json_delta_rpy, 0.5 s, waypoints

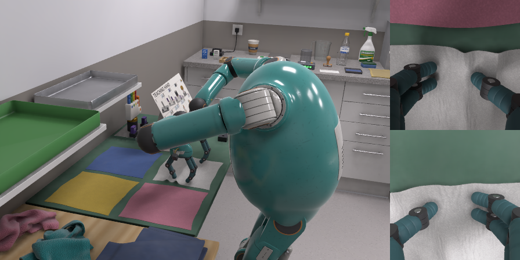R 341 -209 17, 0 0 -100, -100 3 0, 41, tips 0 -31 145, 12 28 146, -12 28 146. L 342 -23 17, -2 -1 -100, 100 -3 -2, 42, tips 0 29 144, 12 -30 146, -12 -30 147. Base. Camera -131 1350 776, 27 -89 -36, -95 -31 3

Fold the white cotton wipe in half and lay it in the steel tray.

{"right": {"position": {"x": -1.3, "y": -0.8, "z": -2.9}, "rotation": {"roll": -0.1, "pitch": 0.2, "yaw": 0.0}, "grip": 0.00, "thumb": {"thumb_x": 0.0, "thumb_y": 27.7, "thumb_z": -8.9}, "index": {"index_x": 0.0, "index_y": -21.3, "index_z": -5.1}, "middle": {"middle_x": 0.0, "middle_y": -21.6, "middle_z": -5.0}}, "left": {"position": {"x": 1.4, "y": 0.2, "z": -3.0}, "rotation": {"roll": 0.1, "pitch": 0.0, "yaw": 0.1}, "grip": 0.00, "thumb": {"thumb_x": 0.0, "thumb_y": -28.1, "thumb_z": -9.1}, "index": {"index_x": 0.0, "index_y": 24.0, "index_z": -5.8}, "middle": {"middle_x": 0.0, "middle_y": 24.2, "middle_z": -5.8}}, "base": {"forward": 0.0, "left": -0.1, "turn_left": 0.0}}
